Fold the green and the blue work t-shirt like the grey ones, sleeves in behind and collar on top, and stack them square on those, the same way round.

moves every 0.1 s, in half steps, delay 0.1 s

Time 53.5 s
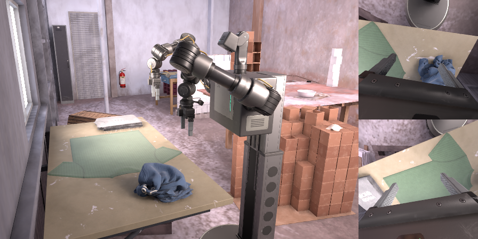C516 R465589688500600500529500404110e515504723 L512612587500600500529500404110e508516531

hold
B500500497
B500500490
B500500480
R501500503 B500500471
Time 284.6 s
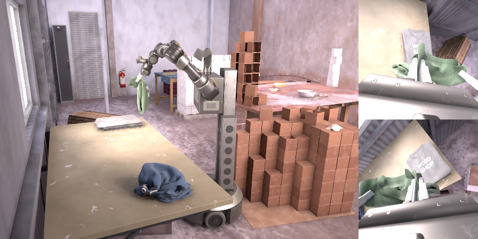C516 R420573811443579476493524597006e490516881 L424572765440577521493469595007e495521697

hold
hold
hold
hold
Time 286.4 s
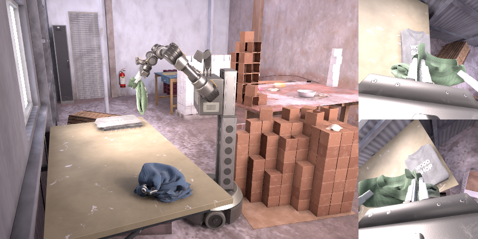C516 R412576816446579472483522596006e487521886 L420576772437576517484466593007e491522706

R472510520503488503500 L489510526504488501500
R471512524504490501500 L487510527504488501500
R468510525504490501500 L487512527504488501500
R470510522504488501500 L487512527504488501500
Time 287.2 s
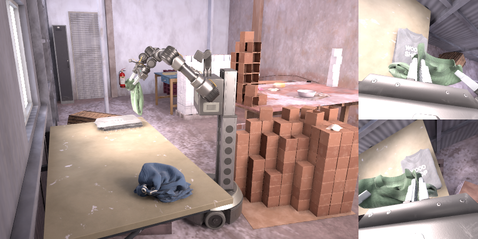C516 R399581826449580468466516593006e482528890 L414581784434575509469461587007e486524723

R469512524504488501500 L487512525504488501500
R472510520504490501500 L488510523504490501500
R485504512502494501500 L493506515502494501500
R497500503
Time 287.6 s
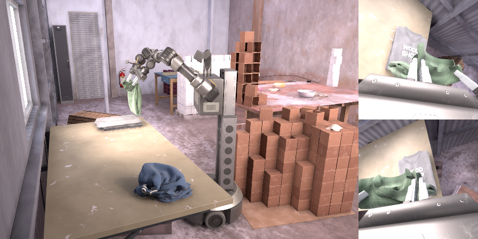C516 R393583830451580466460514591006e480531890 L411583789433574506463460584007e484526730

hold
hold
hold
hold
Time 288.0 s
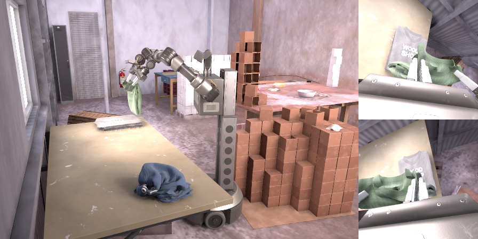C516 R393583830451580466460514591006e480531890 L412583788433574506463459584007e484526730

R500498500 L501498498
R501498498
hold
hold
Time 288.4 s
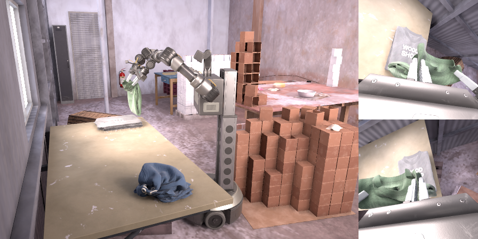C516 R393583830450580466460514591006e480531890 L412583788433574506463459584007e484526729

hold
hold
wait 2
R501512498 L501514498500498500500
R498526499501500503500 L500526500499498502500
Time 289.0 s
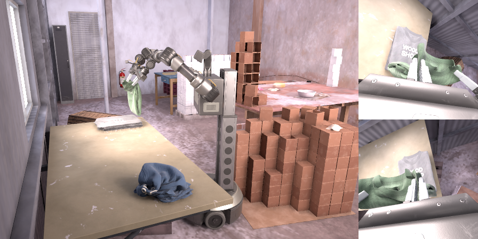C516 R393583830450580466460514591006e480531890 L412583788433574506463459584007e484527729

R498532499 L498532499499498502500
R498530499501500503500e499508504 L496530499
R498528499 L498530499499498502500e495510503
R501528498503498503500 L501530498
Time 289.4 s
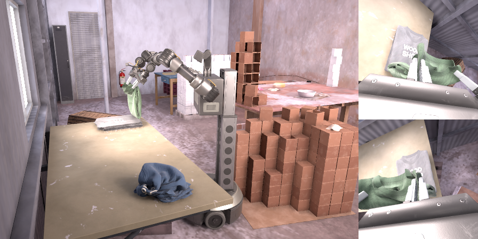C516 R393590830449579467460513591006e479534891 L411590788432573505463459584007e482530730

R500528500503498505500 L500528500499498502500
R498530499 L498530499499498502500
R489526496501500503500 L491524497499498502500
R482518492501500503500 L482518492499498502500
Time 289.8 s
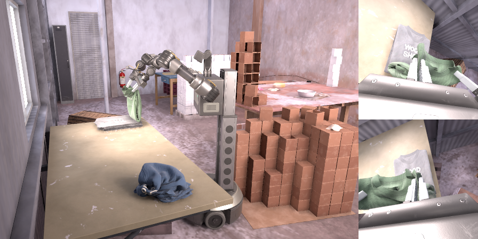C516 R392596830447579467460510591006e477537892 L411597788431572504463459583007e480533730

R480514489503500505500 L478516489
R480514489 L479514487501498503500
R480514489501500504500 L480514489501498504500
R480514491501500504500 L480514491
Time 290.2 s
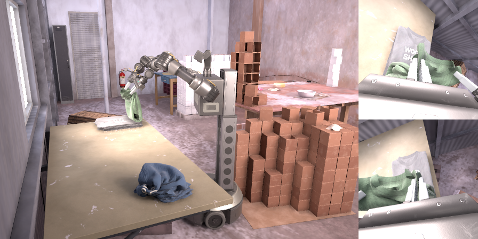C516 R388600827445578469460508591006e474539889 L406600786429571503463459583007e478536729

R478514491503500505500 L480516491499498502500
R478516491 L478516489499498502500
R480516489501500504500 L478516489501498503500
R480514491501500504500 L480514489501498503500
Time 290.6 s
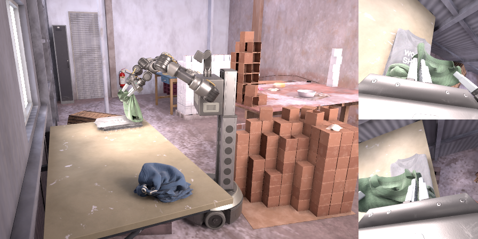C516 R383603825443576470460506591006e470542885 L401604784428569503463458583007e475539729

R478516489503500505500 L478516491499498504500
R476518490503500505500 L476518490499498504500
R474520489501500504500 L477520488501498504500
R477520488501500504500 L477520488
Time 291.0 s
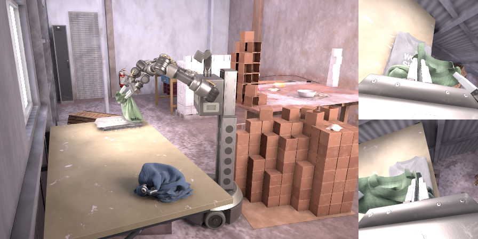C516 R378607823440575470460504591006e467545882 L396608781426567502463458583007e473543728

R477520488503500505500 L477520488499498502500
R476518490503500505500 L477518488499498504500
R477518488501500504500 L477520488501498504500e493514502
R477520488500500506500 L477520488501498504500
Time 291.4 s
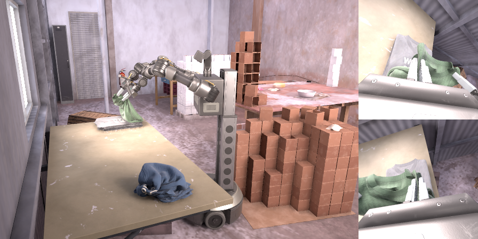C516 R372611820438573471460502592006e464549877 L391612779424566501463457582007e471547728

R476520490502500507500 L477518488499498504500
R478516491 L478518491
R487510494 L487512494499498502500
hold
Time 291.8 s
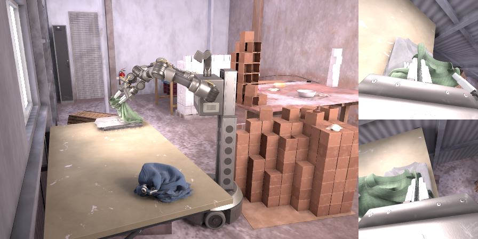C516 R367616818436571472460500592006e461553874 L386617777423564500463457582007e470550728

hold
R502498501
hold
hold
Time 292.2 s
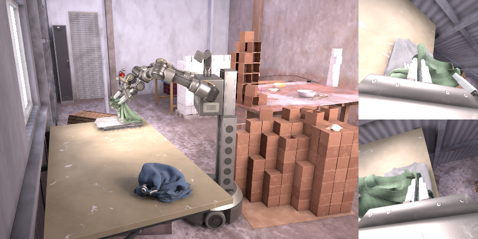C516 R367616818436571472460500592006e461553874 L386617777423563499464456582007e470550728

R501500498
R501500498
hold
hold
R493508496501498503500 L491508495502498501500
